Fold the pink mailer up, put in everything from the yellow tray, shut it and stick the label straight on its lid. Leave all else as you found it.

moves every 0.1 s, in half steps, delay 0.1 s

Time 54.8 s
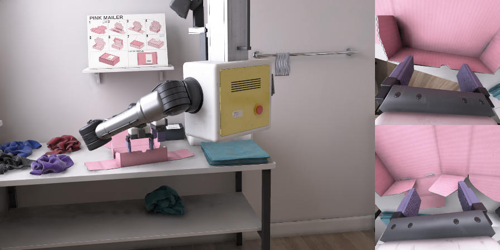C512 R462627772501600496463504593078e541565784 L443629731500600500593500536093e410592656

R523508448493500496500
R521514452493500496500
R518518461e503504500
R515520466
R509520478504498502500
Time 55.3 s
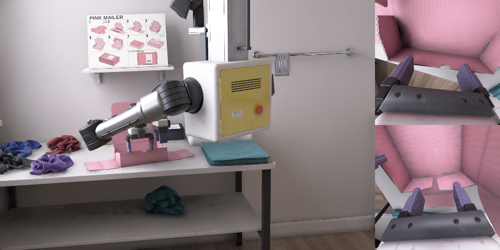C512 R466629761503600493463507593063e542566784 L443629731500600500593500536093e410592657

R506522486513498505500
R503522494511500506500
R500520497504500502500
hold
hold
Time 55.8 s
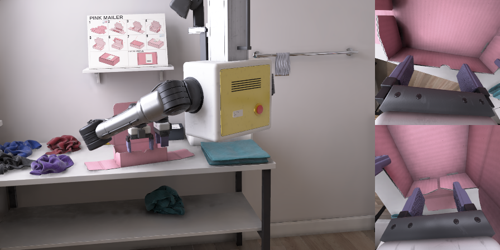C512 R466631759500600500462500593062e542566784 L443629731500600500593500536093e410592656

L483498500500498503460
L460476499500498503460
L425472499501498501460
L402484499501498499500
L391498499502500496460
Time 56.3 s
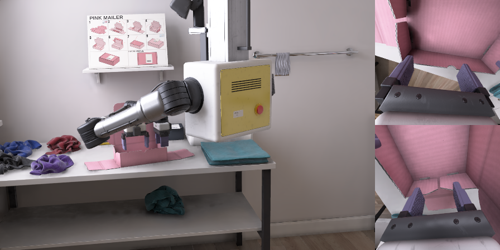C512 R466631759500600500462500593062e542566784 L433625731499600500593501537085e407588653

L391500499502500496460
L391500499502500496460
L390500497502500496460
L391508493503500497460e489480488
L396516489503500497460
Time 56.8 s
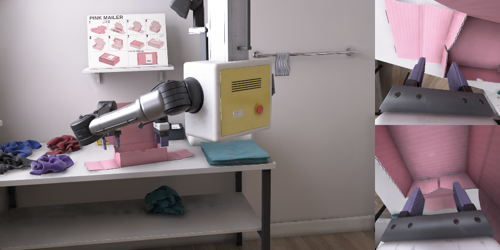C512 R466631759500600500462500593062e542566784 L404625731504600502593496537040e403584648

L400528479501500499464
L406538471
L417552468
L436564473
L466572485
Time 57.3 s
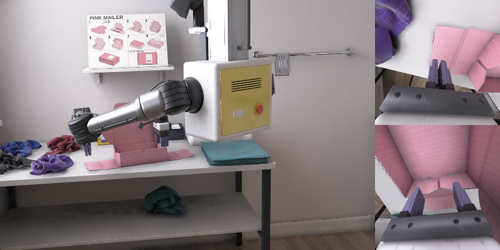C512 R466631759500600500462500593062e542566784 L379635725505600503593494537000e403585646

L496568496
L515544505
L521516508
L517484506
L515464505
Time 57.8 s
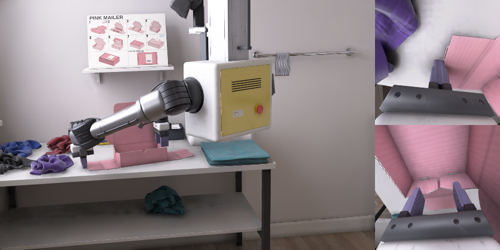C512 R466631759500600500462500593062e542566784 L379646725504600502593495537000e405589647

L520452506e489478494
L527450508e489476497
L532446511
L541444514500502497514
L545446515
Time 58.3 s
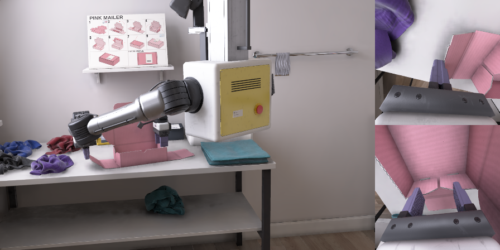C512 R466631758500600500462500593063e542566784 L383633726504600503593495537000e403583646

L546452517500500500529
L546462517497500506500
L549474517497500508540
L549480517497500506535
L548484515500500503540
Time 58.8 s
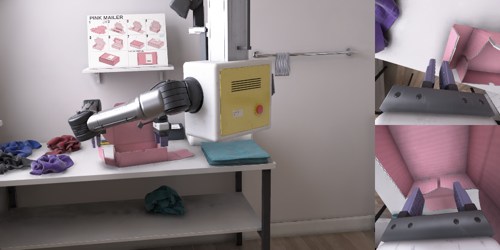C512 R466630758500600500462500593064e542566784 L395622731500600501593499537022e403581650

L545490515
L542496515500500500537
L536502512
L531506509
L518506505
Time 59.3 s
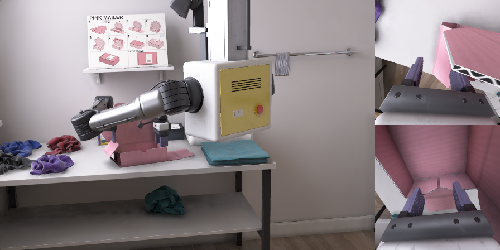C512 R466631759500600500462500593062e541566784 L405620735499600501593500537067e405582653

hold
hold
R506518500500500500503 L518508505
R506516500 L536514512
L545522515
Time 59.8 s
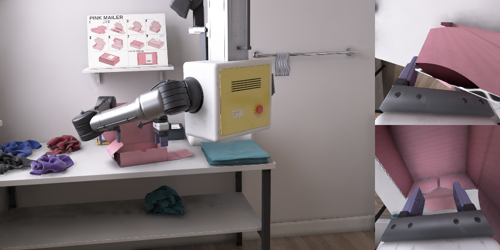C512 R466631759499600500462500593062e542566784 L409621737500600501593500537072e406583655

L541526514499500499497e511510517
L535532511
L528536509500500500491
L518538505
L508536500500500500483
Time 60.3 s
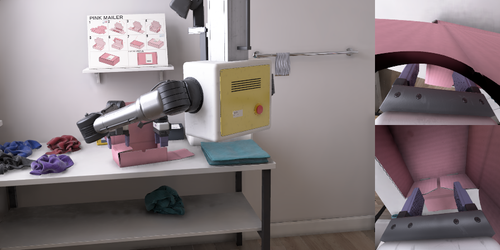C512 R466630759499600500462500593065e542566784 L418629740500600501593500537065e409587658

L501536499
L500536497500500500487
L497534497
L494532494500500500486
L493528493
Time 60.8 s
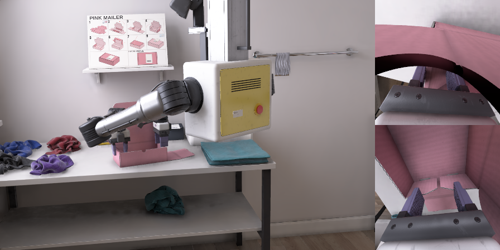C512 R466630759499600500462500593065e542566784 L417637740500600501593500538038e410590658

L494526494500502500486
L494516494
L496506496500500500490
L492504494499500501490
L487502493500500500490
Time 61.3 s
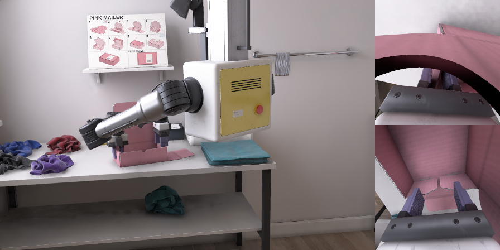C512 R466630759499600500462500593065e542566784 L415640739501600501593498538022e410591657

L487502493503500492490
L490500493508500482490
L492500494506500486491
L494502494501500499493
R504518499 L496502496494500514493
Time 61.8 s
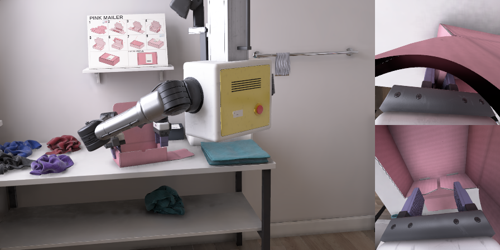C512 R466630759499600500462499593065e542566784 L414639739512599505592487537014e409592654

L496502496491500522493
L497502497492500518494
L499502496498500507495
L500502497500500500495
hold
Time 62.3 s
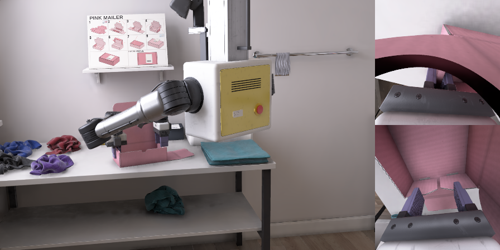C512 R466630759499600500462500593065e542566784 L414639739500600501593500538009e410591656

hold
L500508497500500500507
L501514499
L501526499
L501538499
L502542496500500500507e504510499
L503542494
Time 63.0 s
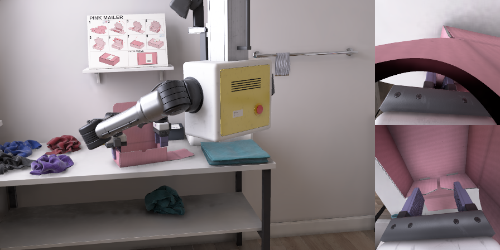C512 R466630759499600500462500593065e542566784 L413642739500600501593500538010e410592657

L503538494
L504536493
hold
L504530493
hold
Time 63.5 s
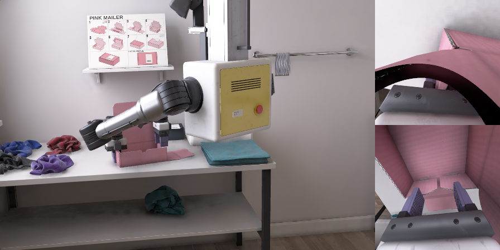C512 R466630759499600500462499593065e542566784 L413644739499600502593500538009e411592657

hold
R507498499499502499500 L504530493497502500490
R510480502499506499460
R520478506499516499460
R532488511500528500460
R542500512500534500500
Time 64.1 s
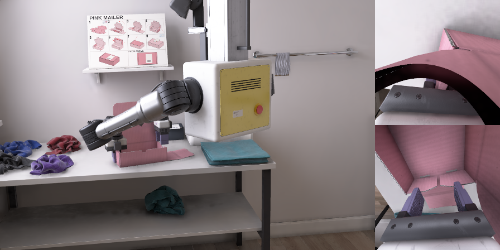C512 R468627760500600500470500595065e545564786 L413645739499600502593500538009e411593657

R545504515497538500500
R543506517497538500460
R542508515497538500460
R544506514500538500460e544498511
R544506514500538500500e542498510
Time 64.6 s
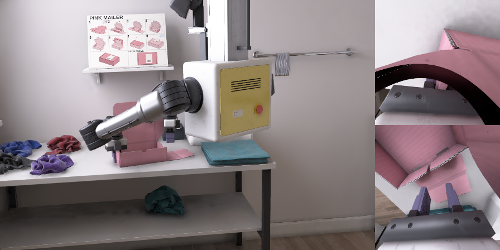C512 R479628764499600498504502600027e557565789 L413645739499600501593500538009e411592657

R542506515499538499500e541500508
R542508515497538500500e542502507
R542506515499538501500
R545506515499538501500
R544506514499538499500
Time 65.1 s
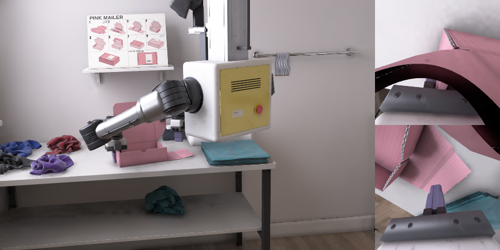C512 R489629768498600498538503593000e569566791 L413645739499600501593500538009e411592657

R542506515499538499500
R542506515497538500500
R542506515499538501500
R539510512500536500500
R534516512500536500500
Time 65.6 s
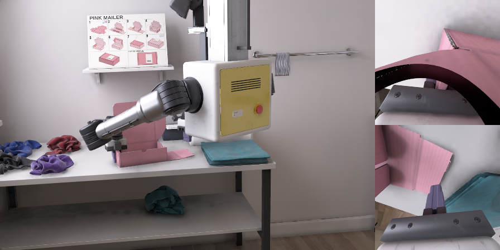C512 R499631773497600498567504574000e580567791 L413645739499600501593500538009e411592657

R527524508497538500500
R517530503497538500500e514512498
R510538502499538501500e503514497
R504544499500536500500
R502548496499526499500
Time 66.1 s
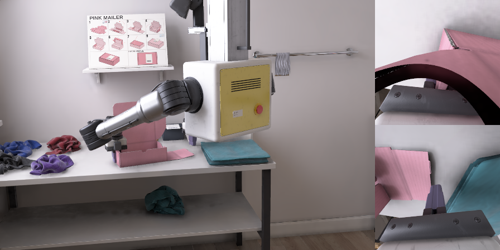C512 R503638775495600498588505547000e583571790 L413645739499600501593500538009e411593657

R496548496500516500500
R490534493
R485512490
R487484493
R489462494
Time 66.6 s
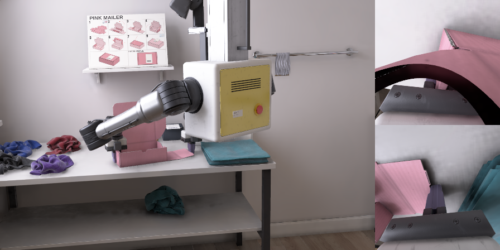C512 R501646774496600498593505537000e580575789 L413645739499600501593500538009e411592657

R485450493
R480446491
R472444488e477474505
R465442484500500500514e466470505
R461444482
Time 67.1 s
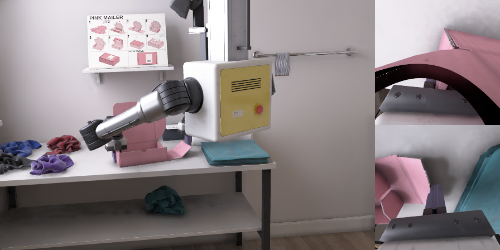C512 R496633772496600498593505538000e575568791 L413645739499600501593501538009e411592657

R461450482500500500529
R458462482502500496500
R457470480503500492540
R454478480504500493540
R455482479503500497540
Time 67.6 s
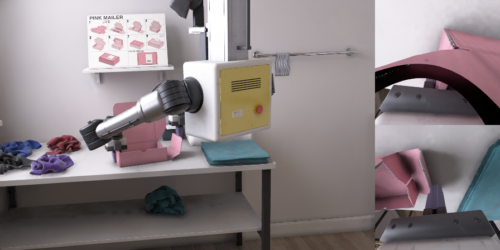C512 R485622767500600499593501538007e562564790 L413645739499600501593500538009e411592657

R458490482500500500540
R462496483500500500540
R469502485500500500540
R475504488500500500534e470500492
R486506491e482496495
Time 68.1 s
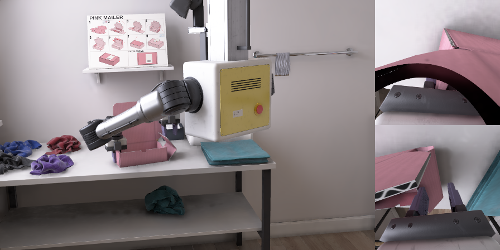C512 R474620763500600500593500537052e551564788 L413645739499600501593500538009e411592657

hold
hold
hold
R486508491
R471516484
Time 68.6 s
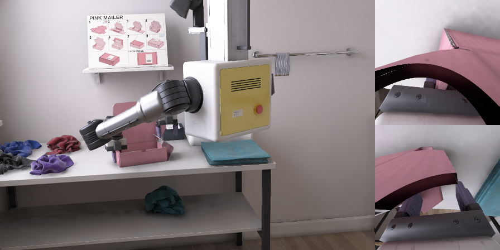C512 R473620762500600500593500537072e549564787 L413645739499600501593500538009e411592657

R462522481
R467526482
R472532485
R478536488500500500491
R489538491
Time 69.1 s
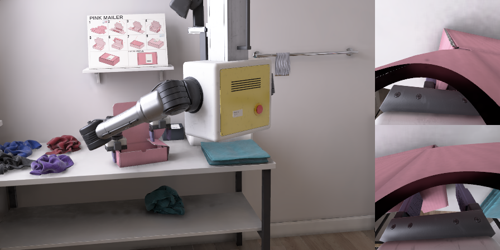C512 R463627759500600500593500537072e540569783 L413645739499600501593500538009e411592657

R496536496500500500481
R503536497
R507536499500500500470
R510534499
R513532502500500497476
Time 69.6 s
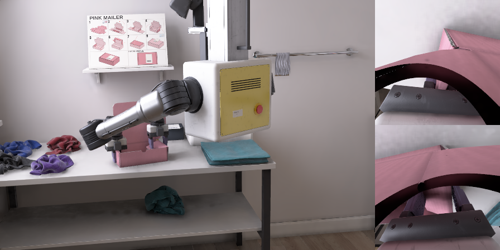C512 R462635758499600500593500537049e539574781 L413645739499600501593500537009e411592657

R514528503e503506500
R513524502500500500484
R511514500
R511508500500500500490
R516506502500500500490
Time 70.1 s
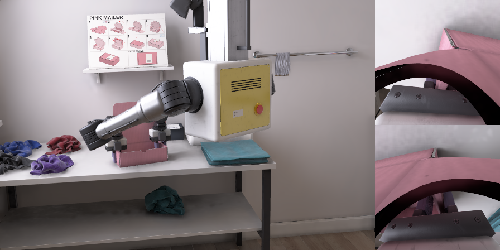C512 R464639759499600500593501538023e541575782 L413645739499600501593500537009e411592657

R518504502500500500490
R518502502497500508490
R516502502493500515490
R514502500494500511491
R511502500499500501493
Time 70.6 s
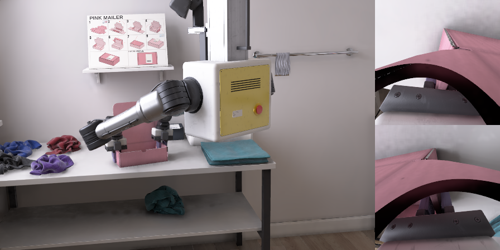C512 R465639759488599495592513537014e548576784 L413645739499600502593500537009e411593657

R511502500506500486493
R511502500509500475493
R508502500508500479494
R507504499503500492495
R507502499500500500495
